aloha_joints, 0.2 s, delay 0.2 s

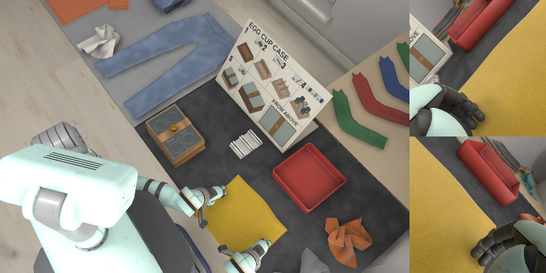R joints 15 48 -58 115 17 -73 93, 352 -190 15, 4 0 -100, 100 5 4, 42, tips 13 12 104, 18 67 105, 4 67 105. L joints 6 9 -51 103 2 -91 85, 341 27 16, 3 0 -100, -100 -5 -3, 42, tips 12 -12 104, 18 -66 105, 3 -67 105. Torso joints 320. Base. Camera 122 -228 1228, 24 36 -90, 82 -57 0
[0.110, 0.157, -0.883, 1.799, 0.040, -1.588, 1.490, 0.53, 0.012, -0.012, 0.104, 0.018, -0.066, 0.105, 0.003, -0.067, 0.105, 0.262, 0.835, -1.015, 2.009, 0.290, -1.282, 1.621, 0.52, 0.013, 0.012, 0.104, 0.018, 0.067, 0.105, 0.004, 0.067, 0.105, 0.320, 0.000, 0.000, 0.000]

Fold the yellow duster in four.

[0.112, 0.158, -0.886, 1.786, 0.035, -1.575, 1.494, 0.46, 0.013, -0.017, 0.104, 0.018, -0.062, 0.105, 0.003, -0.065, 0.105, 0.261, 0.827, -1.019, 1.989, 0.277, -1.265, 1.619, 0.46, 0.013, 0.017, 0.104, 0.018, 0.064, 0.105, 0.004, 0.065, 0.105, 0.320, 0.000, 0.000, 0.000]
